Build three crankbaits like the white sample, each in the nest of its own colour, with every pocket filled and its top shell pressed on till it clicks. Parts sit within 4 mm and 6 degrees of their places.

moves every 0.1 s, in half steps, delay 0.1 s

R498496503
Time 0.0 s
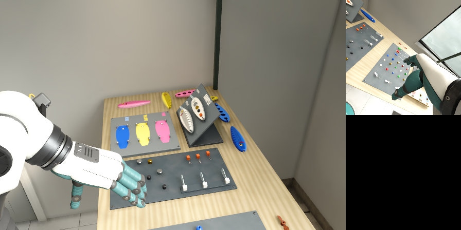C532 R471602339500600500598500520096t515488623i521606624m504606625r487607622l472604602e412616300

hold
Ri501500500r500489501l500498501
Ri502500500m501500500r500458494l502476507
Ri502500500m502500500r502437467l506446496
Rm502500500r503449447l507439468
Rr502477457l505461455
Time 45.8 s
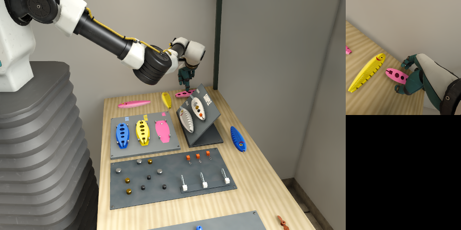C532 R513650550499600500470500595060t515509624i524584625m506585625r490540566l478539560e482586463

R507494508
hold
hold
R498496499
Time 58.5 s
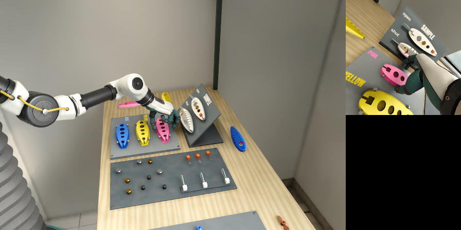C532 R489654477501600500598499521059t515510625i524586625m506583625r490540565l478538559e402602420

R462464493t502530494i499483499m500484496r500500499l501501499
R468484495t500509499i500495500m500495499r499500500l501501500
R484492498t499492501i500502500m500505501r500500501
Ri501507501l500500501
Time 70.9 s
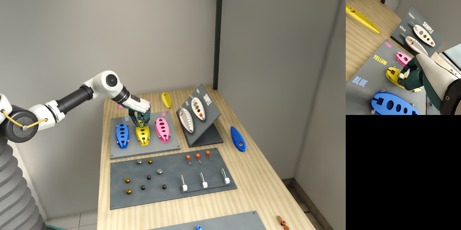C532 R468654478500600500599500517006t515531624i516559626m506544565r490542557l478542552e387610416

R497498500
R498500499
R498500499
hold
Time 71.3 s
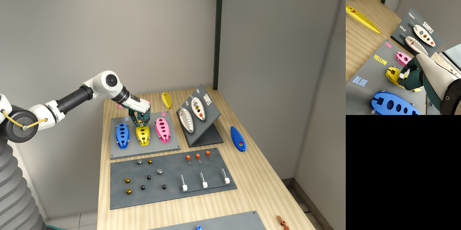C532 R468655478500600500599500517006t515531624i516559626m506544565r490542557l478542552e387610416

R497498500
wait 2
Rt500504499i501496499
Rt500499500i500499500
Rt500498500i500502500
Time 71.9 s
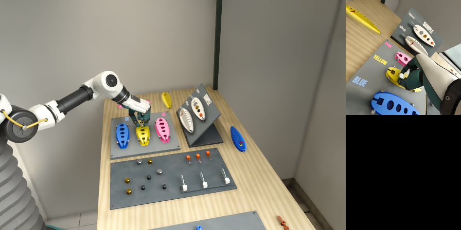C532 R468655478500600500599500517007t515530624i516560626m506544565r490542557l478542552e387610416

Rt500496500i499504500
Rt500494500i499509500m500500502r500500502l500500502
Ri499510500m500501504l500498504
Rt500499500i499509499m500500504r500498506l500499503
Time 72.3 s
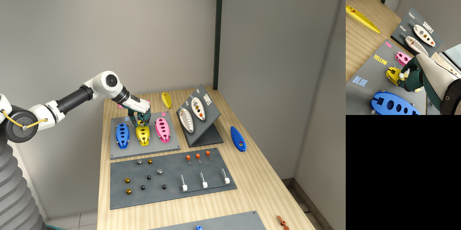C532 R467655478500600500599500517014t515525624i515565626m506544566r490542558l478541553e387610416

Ri500506499m500500504r500498505l501498504
R500488500i500499500r500499504
R498472499m500500502r500500502l501499503
R497464485m500500502r500500502
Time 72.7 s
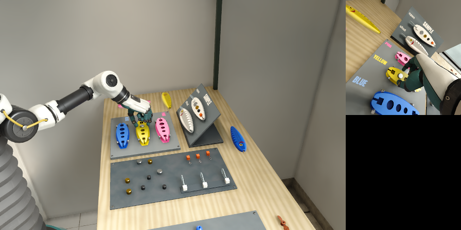C532 R468654478500600500599500517017t515525624i515571625m506544570r490540564l479539558e387610416

R494468459500504500500i500498500m500500502r500500502l500500502
R491480428500506500500m500500502
R489488404500510500500m500500502
R489494389500512500500
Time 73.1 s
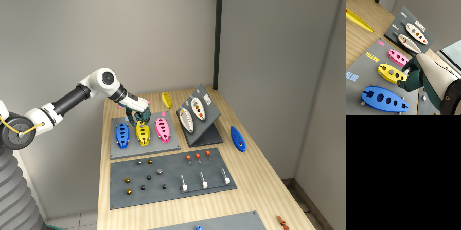C532 R467649466500600500599500513016t515525624i515569625m506544573r490541566l478539560e386613405

R488496383500512500500m500500502
R487498385500512500500
R487498385499512502500
R489498389500512500500
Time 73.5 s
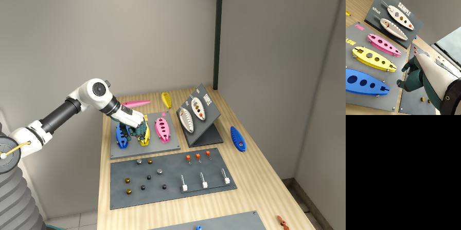C532 R465649445500600501600500505016t515525624i515568625m506544574r490541566l478539560e387613386

R490498387498512499500
R489498386498512499500
R490498387499512502500
R490498400499510502500
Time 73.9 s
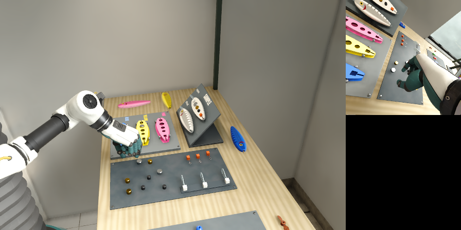C532 R463649419501600500600499496016t515525624i515568625m506544574r490541566l478539560e393599352

R492498420499508502500
R493498451500506500500
R496498479
hold
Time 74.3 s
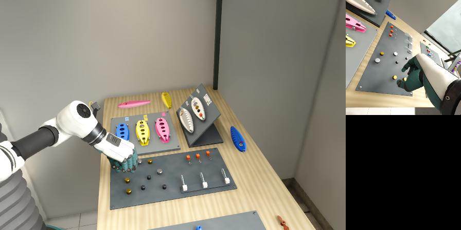C532 R462649407500600501600500492016t515525624i515568625m506544574r490541566l478539560e400585339

hold
hold
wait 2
R499498504
R501498506
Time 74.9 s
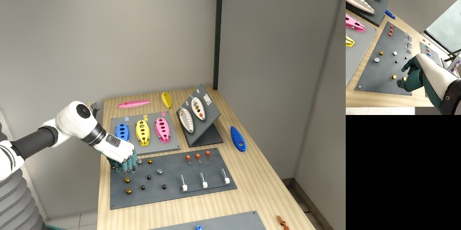C532 R462649407500600500600500492016t515525624i515568625m506544574r490541566l478539560e401583339

hold
hold
hold
R501516506
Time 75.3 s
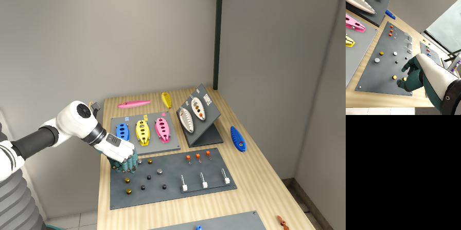C532 R462649408500600500600500492016t515525624i515568625m506544574r490541566l478539560e400584339

R499534507
R498542509
R499536507
R499528504
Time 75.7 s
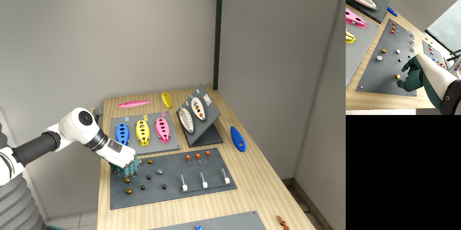C532 R462656409500600500600500492016t515525624i515568625m506544574r490541566l478539560e394592343

R499520502
R499510502
R500504503
hold
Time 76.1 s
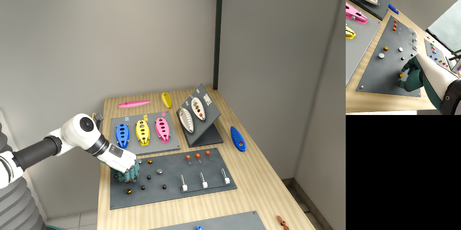C532 R462660409500600500600500492016t515525624i515568625m506544574r490541566l478539560e391596346

hold
R499496502
Rt500505500i500495500
hold
Rt500505500i500495500
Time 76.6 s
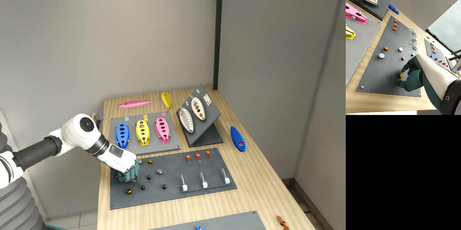C532 R463660409500600500600500492011t515529624i515565625m506544574r490541566l478539560e391596346

Rt500504500i501495500
Rt500504500i501495500
Rt500504500i501495500
Rt500505500
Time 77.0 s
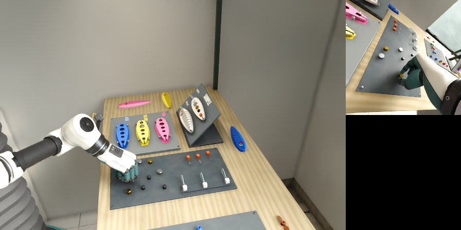C532 R463660409500600500600500492005t515532625i516561626m506544574r490541566l478539560e391596346

Rt500503499i500496499m500500499l501500499
Rt500506498i500494498m500500497r500500497l501500497
hold
Rt500509498i501492498m500500497r500500497
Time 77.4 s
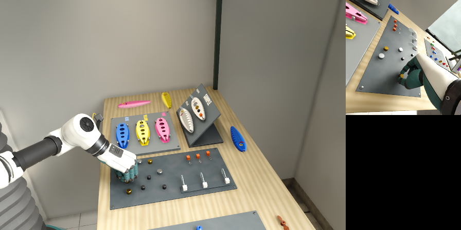C532 R463660409500600500600500492003t515533625i516559626m507544573r490541564l479539558e391596346

Rm500500497r500500497l500500497
R499488502t501508498i501492498m500500497
R499474502m500500497r500500497
R501458508i501491497m500500497r500501497l500501498
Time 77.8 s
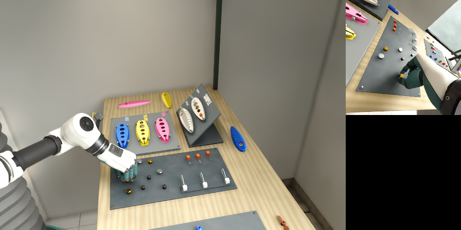C532 R462659409500600500600500492003t515534625i516559626m507544569r490540561l479539555e391596345

R503446522500498500500m500500497
R504450547499494502500
R507470577499492502500t501509498m500500498r500501499l500501499
R510488603500488500500
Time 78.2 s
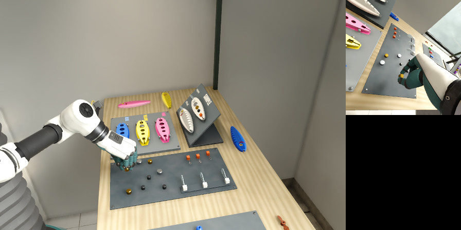C532 R463650414500600500600500494003t515533625i516559626m507544566r490541558l479540553e396593345

R511496614498488499500
R511498614498488499500
R510498613500488500500
R509498610500486500500
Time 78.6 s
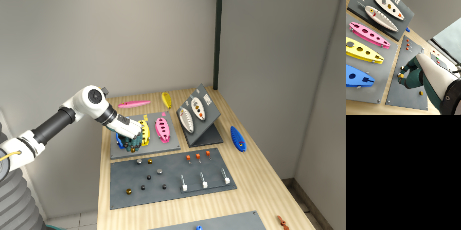C532 R465649436500600500600500502003t515534625i516559626m507545565r490542558l478541552e390609370

R509496610501486498500
R511498611501488498500
R511498611500488500500
R508502599500488500500
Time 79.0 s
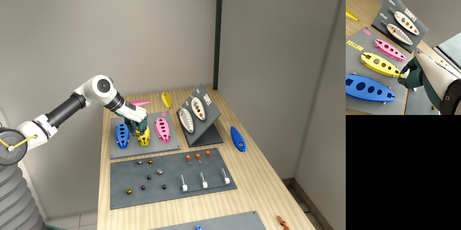C532 R467650458500600500599500511003t515534625i516559626m507544565r490542558l478541552e387613395

R506510576501490498500
R502514545501494498500
R499508520
hold
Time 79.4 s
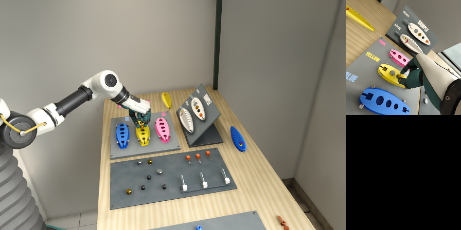C532 R469652472500600500598500517003t515534625i516559626m507545565r490542558l478541552e388611410

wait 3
R498496499
hold
R497496498
R497496498
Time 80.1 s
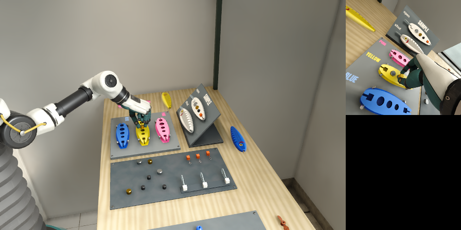C532 R469652472500600500599500517003t515534625i516559626m507545565r490542558l478541552e388611411

hold
hold
hold
R500504500
R500510500
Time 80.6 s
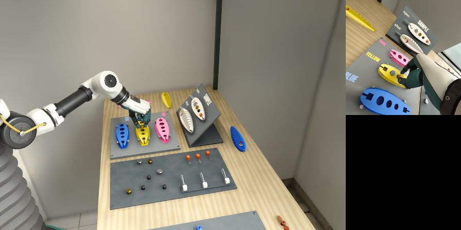C532 R469652472500600500599500517003t515534625i516559626m507545565r490542558l478541552e387611410

R500510500
R497508500
hold
hold
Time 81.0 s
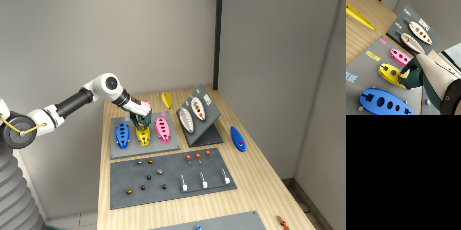C532 R469655472500600500599500517003t515534625i516559626m507545565r490542558l478541552e387611410

hold
R497494500
R497492500
hold
hold
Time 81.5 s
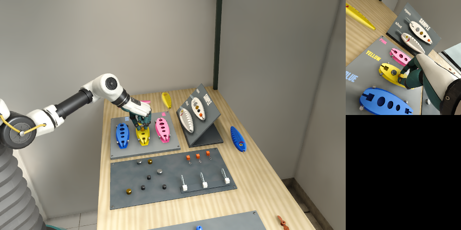C532 R469654472500600500599500517003t515534625i516559626m507545565r490542558l478541552e387611410

R497498500
R497502500
hold
hold
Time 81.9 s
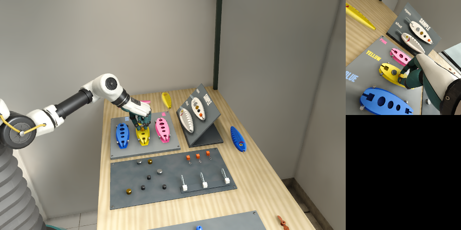C532 R469655472500600500599500517003t515534625i516559626m507545565r490542558l478541552e387612410

hold
Rt501505499i501496499
Rt500499500i500499500
Rt500498500i500502500
Rt500496500i499504500
Rt500493499i499508499m500500502r500500502l500500502
Ri499508499r500499505l500500503
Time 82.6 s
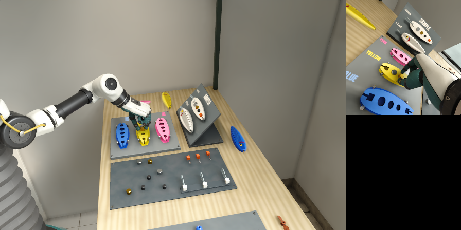C532 R469655472500600500599500517009t515530625i515563626m507544565r490542558l478541553e387612410

Rm500498505r500500504l500499503
Rt500499500i500501500m500498505r499500503l500500503
R500488500t500501500r500500502l500500502
R500472500t500502500r500500502
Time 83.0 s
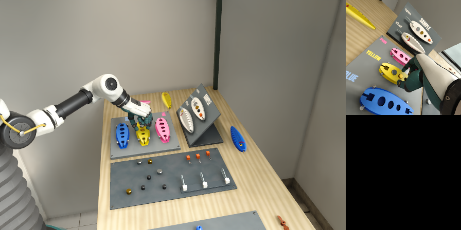C532 R469654472500600500599500517015t515526624i515568625m507542571r490541563l478541557e387612410

R504464485500502500500m499500502r500500502l500500501
R511468458500504500500i500499500l500500501
R520480424500508500500r500499501
R527488399500510500500m500501501r500499501
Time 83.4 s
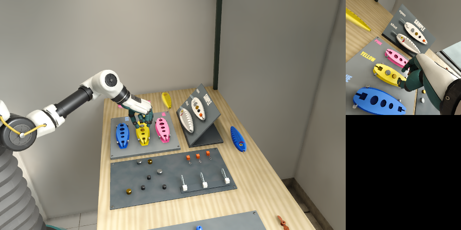C532 R471649464500600500599500514013t515527624i515567625m506542572r490541565l478541558e390612404

R531494387500512500500m500501501l501499501
R535496382500512500500
R534498384500512500500m500501501
R533498385500512500500m500501501l500499501
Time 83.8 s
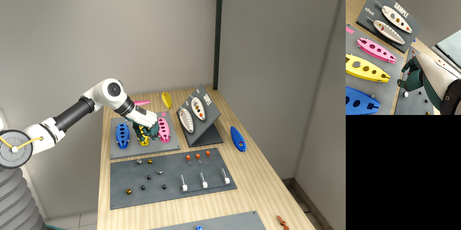C532 R478649444500600500600500507013t515527624i515567625m506543573r490540566l479540559e396610387

R533498385500512500500
R534496384500512500500
R534496387498510499500
R535498385498512499500
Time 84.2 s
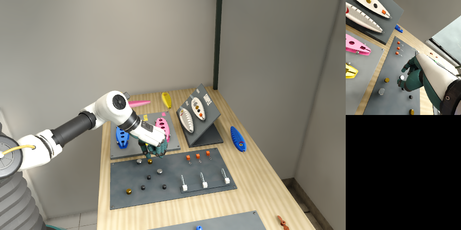C532 R486649418500600500600500498013t515527624i515567625m506543574r490540566l478539560e407594357

R531498397499510502500
R525496415499508502500
R516496448500506500500
R506496477
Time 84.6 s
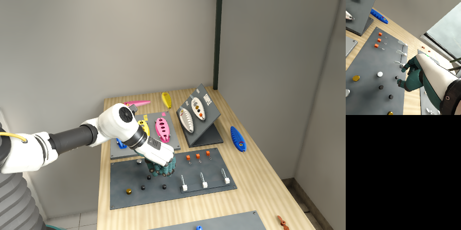C532 R491649402500600500600500493013t515527624i515567625m506543574r490540566l478539560e413580346

hold
hold
hold
hold
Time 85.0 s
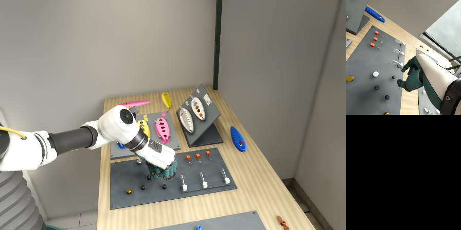C532 R492649400500600500600500492013t515527624i515567625m506543574r490540566l478539560e414576344

hold
R500516503
R499534507
R498542509
R497536508
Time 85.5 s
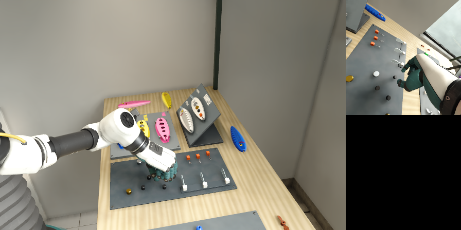C532 R492654401500600500600500492013t515527624i515567625m506543574r490540566l478539560e410584348

R498528503
R499522502
hold
R499502502
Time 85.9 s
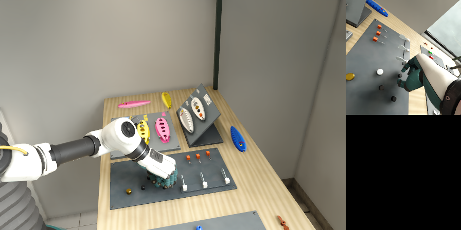C532 R492660401500600500600500492013t515527624i515567625m506543574r490540566l478539560e408590351

hold
hold
Rt500505500i500496500
hold
Ri500496500
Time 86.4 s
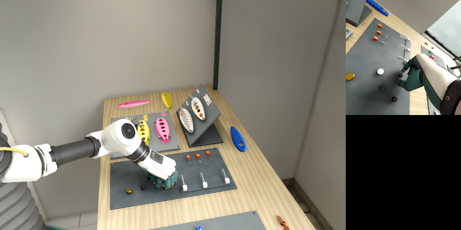C532 R492660401500600500600500492010t515529624i515565625m506544574r490540566l478539560e407590351

Rt500504500i500496500
Rt500504500i500496500
Rt500504500i500495500
Rt500504500i500495500
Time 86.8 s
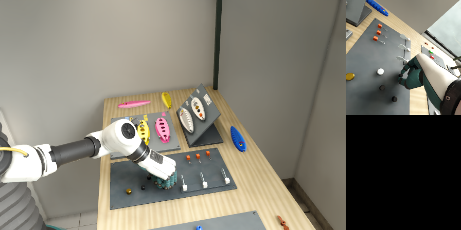C532 R492660401500600500600500492002t515535624i516560626m506544574r490540566l478539560e408590351

Rt500501500i500499500
Rt501505498i501496498m500500499r500500499l501500499
Rt501506498i501494498m500500497r500500497l501501497
R499488502t501507498i501493498
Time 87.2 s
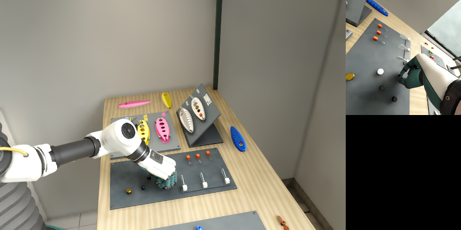C532 R492660401500600500600500492001t515535624i516559625m506544574r490540565l479539559e408590351

R499474502m500500497r500500497l501500497
R495456509m500500497r500500497l500500498
R490444525500498500500t500507498m500500497l500500498
R480448553500494500500i501493498m500500497r500500497l500501498
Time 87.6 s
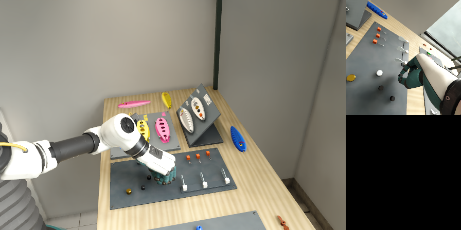C532 R491654402500600500600500492001t515536624i516558625m506544570r490540561l479539555e409586349

R472470583500490500500m500500497r500501498l500501498
R465490605499488502500t501507498m500500497r500501498
R463498614499488502500
R462498615500488500500
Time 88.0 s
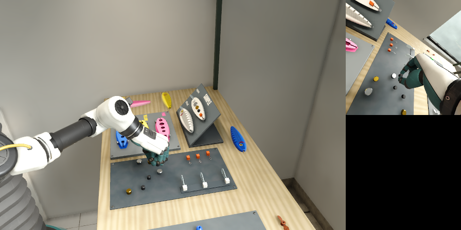C532 R486649418500600500600500499000t515536624i516558625m506544566r490541559l478541553e408592355

R463498614500488500500m500500499r500501499l500501499
R463498611500486500500
R463498611500486500500
R461498610501488498500
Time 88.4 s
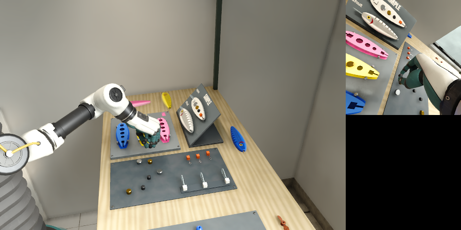C532 R478649440500600500600500508001t515536624i516558625m506544565r490542558l478541552e399607377

R463496611501488498500
R465502598500490500500
R472510580500492500500
R482514552500494500500
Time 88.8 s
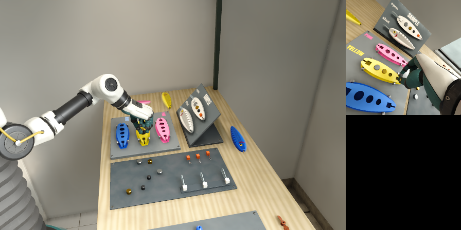C532 R471650461500600500599500515001t515536624i516558625m506544565r490542558l478542552e391612398

hold
R496498505
hold
hold
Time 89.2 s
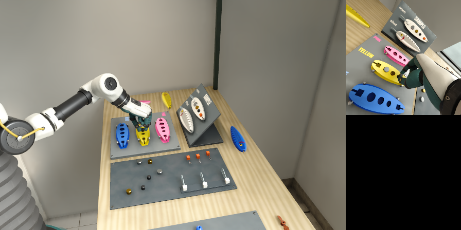C532 R470652466500600500599500517001t515536624i516558625m506544565r490542558l478542552e389612405

R498504499
R498512499
R498514499
R498510499
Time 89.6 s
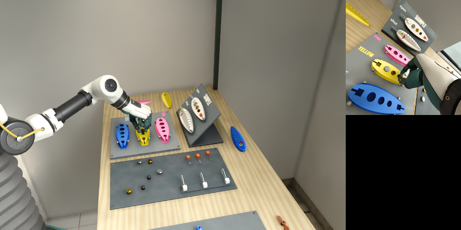C532 R470654465500600500599500517001t515536624i516558625m506544565r490542558l478542552e389612404

hold
hold
hold
Rt501504499i501497499
Rt500499500i500499500
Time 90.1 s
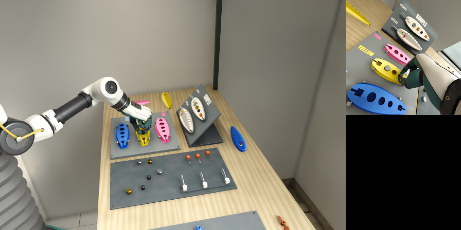C532 R470655465500600500599500517001t515536624i516558625m506544565r490542558l478542552e388612404

Rt500498500i500502500
Rt500496500i499504500
Rt500490500i499511500m500500502r500500502l500500502
Ri499512500m500501504r500499505l501498503
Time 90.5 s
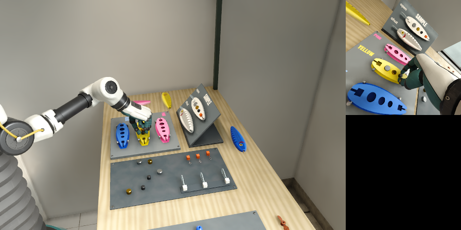C532 R470655465500600500599500517005t515532624i516561625m506544565r490542558l478542552e388612404

Ri499511499m500500504r500499504l500499503
Rt500498500i500504500m500500504r499500503l501498503
Ri500499500r500500502l501498503
Rm500500502r500500502l501499503
